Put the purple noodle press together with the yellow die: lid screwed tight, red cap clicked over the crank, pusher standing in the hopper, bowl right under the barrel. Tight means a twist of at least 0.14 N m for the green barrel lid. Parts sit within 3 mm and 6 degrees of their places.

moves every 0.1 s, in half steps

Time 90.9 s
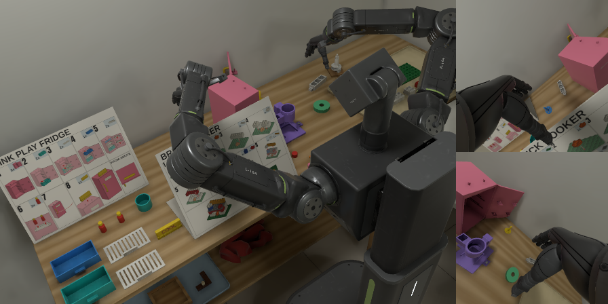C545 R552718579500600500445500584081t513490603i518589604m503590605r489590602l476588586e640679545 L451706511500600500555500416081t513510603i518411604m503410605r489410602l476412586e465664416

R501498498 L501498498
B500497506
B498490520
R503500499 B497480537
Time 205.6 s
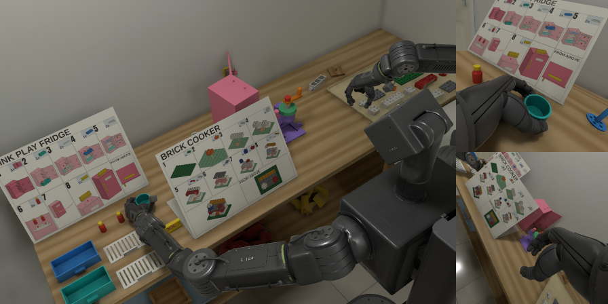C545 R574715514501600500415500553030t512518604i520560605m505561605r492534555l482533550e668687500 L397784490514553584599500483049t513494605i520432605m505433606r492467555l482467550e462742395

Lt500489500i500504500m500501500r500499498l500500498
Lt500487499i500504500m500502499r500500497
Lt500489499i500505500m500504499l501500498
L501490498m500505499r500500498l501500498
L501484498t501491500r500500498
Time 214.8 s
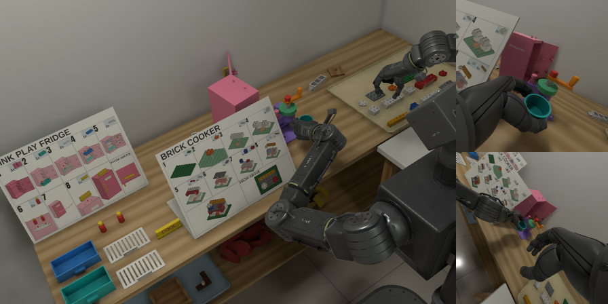C545 R597716523501600500415500552030t512518604i520560605m505561605r492534555l482533550e690687508 L539758545519552583597500477047t513492605i520432605m506432605r492465547l482465543e517762444

L491600531498454499500e615554521
L488592530500456500500e592524528
L484576528500464500500e565502531
L481554525500476500500e537488528
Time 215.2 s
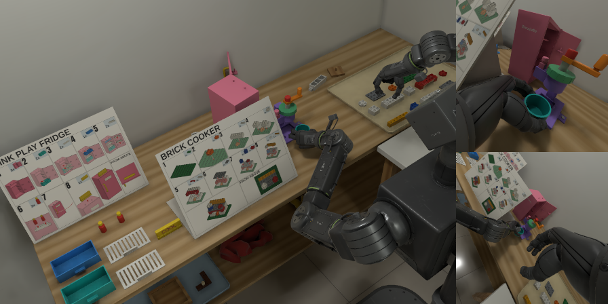C545 R597716523501600500415500552030t512518604i520560605m505561605r492534555l482533550e690687508 L537776552496553585600499505047t513492605i520432605m506432605r492465547l482465543e533768448

L483530519e515484522
L488512511500494500500
L493502502
hold
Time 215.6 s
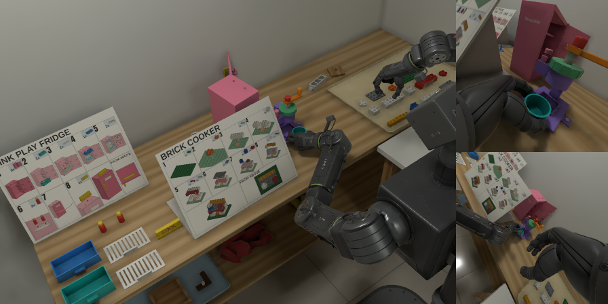C545 R597716523500600500415500552030t512518604i520560605m505561605r492534555l482533550e690687508 L534780555491553584599499510047t513492605i520432605m506432605r492465547l482465543e535766451

hold
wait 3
L493502502502500501500
L487504508506500502500e491488507
L481506517e487476514
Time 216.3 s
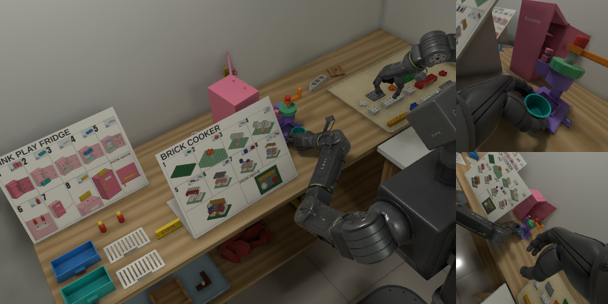C545 R597716523500600500415500552030t512518604i520560605m505561605r492534555l482533550e690687509 L534780555491552585599500510047t513492605i520432605m506432605r492465547l482465543e535766451

L478504522e484468522
L477502528e486460527
L477500530e489458530
L477498530e495456532
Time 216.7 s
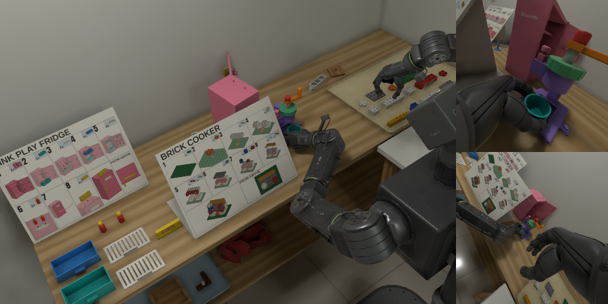C545 R597716523500600500415500552030t512518604i520560605m505561605r492534555l482533550e690687509 L530781560491551586599500511047t513492605i520432605m506432605r492465547l482465543e532760455

L477498530e498458529
L477496528e503462527
L481498525e508466524
L485498518e508472520
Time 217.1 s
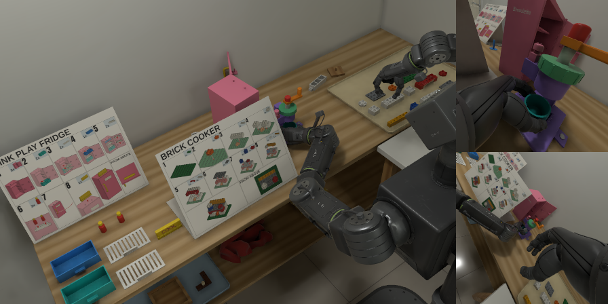C545 R597716523500600500415500552030t512518604i520560605m505561605r492534555l482533550e690687509 L527782565491551586599500511047t513492605i520432605m506432605r492465547l482465543e533754459

L490500511e507480515
Le503488510
hold
hold
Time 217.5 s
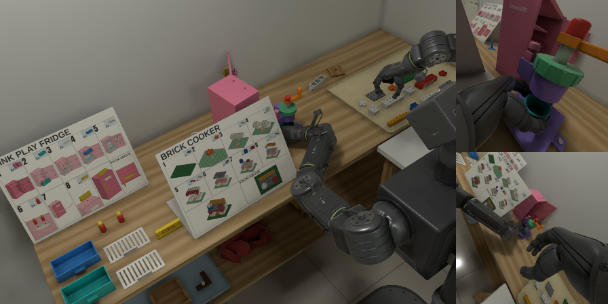C545 R597716523500600500415500552030t512518604i520560605m505561605r492534555l482533550e690687509 L525782567491551586599500511047t513492605i520432605m506432605r492465547l482465543e533751461

L499500497
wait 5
L499500497
hold
hold
Lt500495500i499503500m500502500
L499500497500498500500t499500500i499500500m500500501
Lt500501500i500499500m500499500
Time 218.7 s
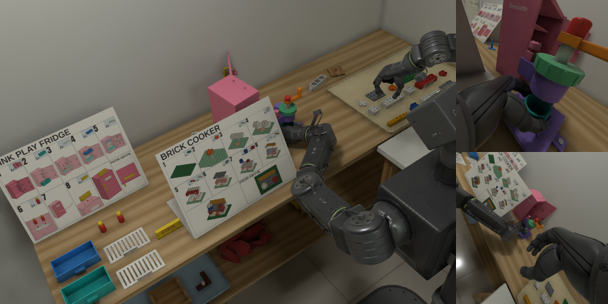C545 R597716523500600500415500552030t512518604i520560605m505561605r492534555l482533550e690687509 L525782567490551585599500511049t514493605i520432605m506432606r492465547l482465543e533751461

Lt500501500i500498500m500498500
Lt500502500i500497500m500497499
Lt500503500i500497500m500497500
L499496497t499505500i500494500m500494500r500501503l500500502
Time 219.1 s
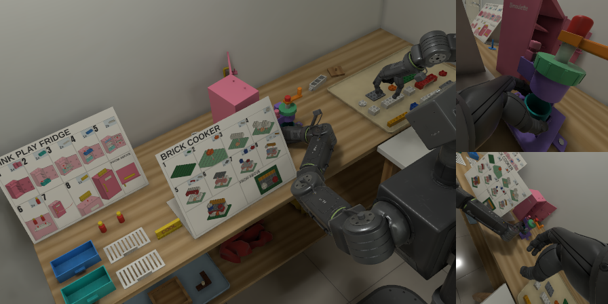C545 R597716523500600500415500552030t512518604i520560605m505561605r492534555l482533550e690687509 L525782567490551585599500511055t514496605i520428605m506428605r492465547l482465543e533751461

Lt499502500l500501503
Lr500501506l500502505
hold
L501496498l500500502
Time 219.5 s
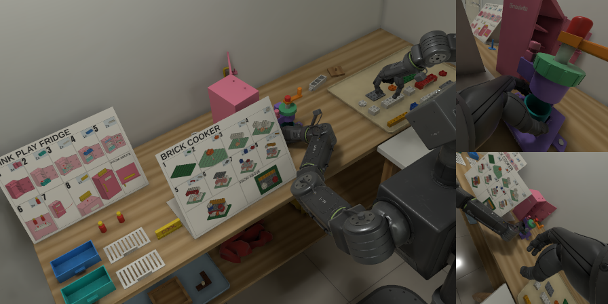C545 R597716523500600500415500552030t512518604i520560605m505561605r492534555l482533550e690687509 L525782567490551585599500511061t513497605i520424606m506424606r492466553l481467548e533751461

Lr500500502l501500501
Lr500500502l501500501
hold
Ll500500501
Ll500500501
hold
L500496489e487494500
L500496477e471494492
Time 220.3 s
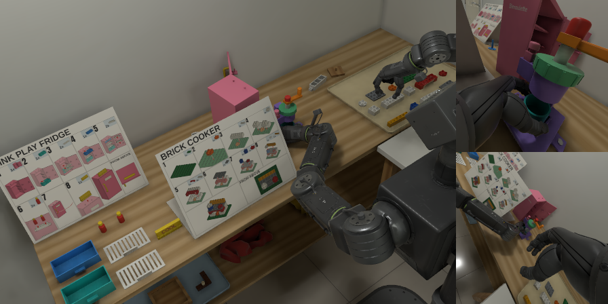C545 R597716523500600500415500552030t512518604i520560605m505561605r492534555l482533550e690687509 L525782567490551585599500511061t513497605i520424606m506424606r492466555l482467550e533751461

L502496458t500503500i500497500m499497500
L506496441e456530463
L521492429e469556449
L542480423e517602432
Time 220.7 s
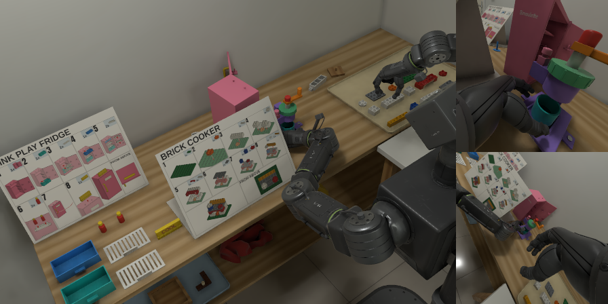C545 R597716523500600500415500552030t512518604i520560605m505561605r492534555l482533550e690687508 L526781561490551585599500511065t513499605i520422606m505422606r492466555l482467550e526755456

L554468419502500501500e574630422
L555462415e620634419
L544464422e624604429
L531474437e603568449
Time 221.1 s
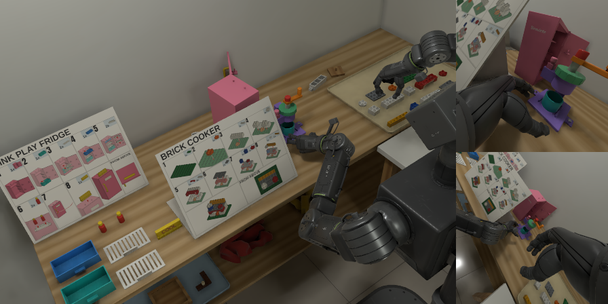C545 R597716523500600500415500552030t512518604i520560605m505561605r492534555l482533550e690687508 L536776548492551585600500509066t513500605i520421606m505421605r492466555l482467550e540775443

L519484458e568536469
L510492476
L504496489
hold
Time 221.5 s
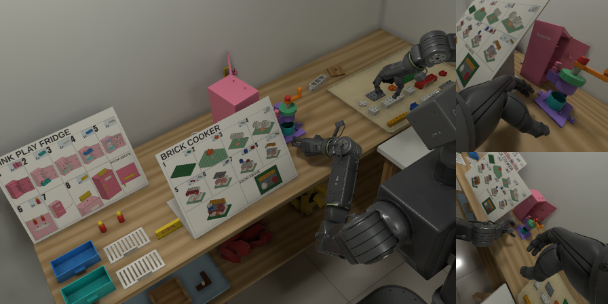C545 R597716523500600500415500552030t512518604i520560605m505561605r492534555l482533550e690686509 L539774542490551586599500511066t513500605i520421606m505421605r492466555l482467550e548779439

L499498497500498500500
hold
hold
hold
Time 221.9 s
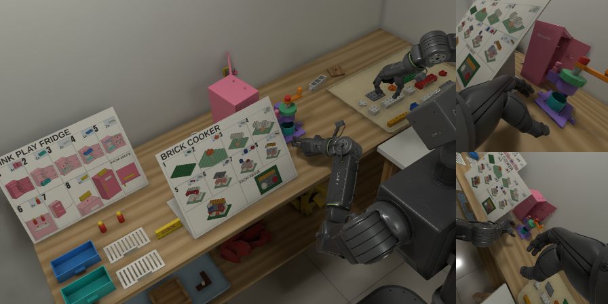C545 R597716523500600500415500552030t512518604i520560605m505561605r492534555l482533550e690686509 L539774542490551585599500512066t513500605i520421606m505421605r492466555l482467550e548779439

hold
hold
hold
hold
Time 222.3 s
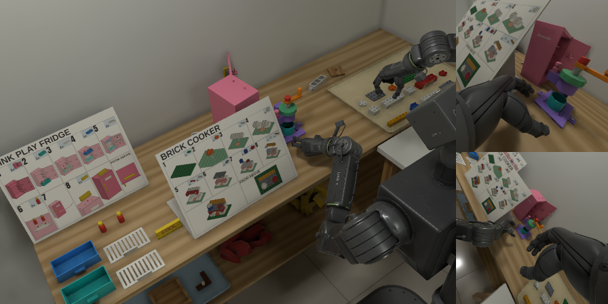C545 R597716523500600500415500552030t512518604i520560605m505561605r492534555l482533550e690686509 L539774542490551585599500512066t513500605i520421606m505421605r492466555l482467550e548779439

hold
hold
hold
hold
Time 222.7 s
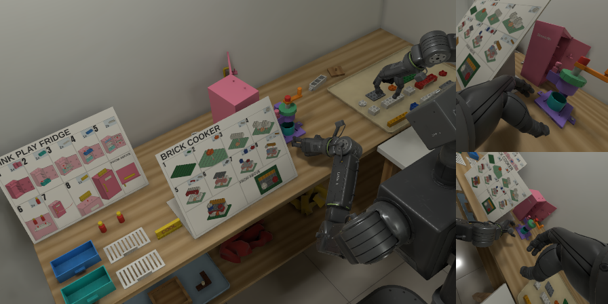C545 R597716523500600500415500552030t512518604i520560605m505561605r492534555l482533550e690686509 L539774542490551585599500512066t513500605i520421606m505421605r492466555l482467550e548779439

done
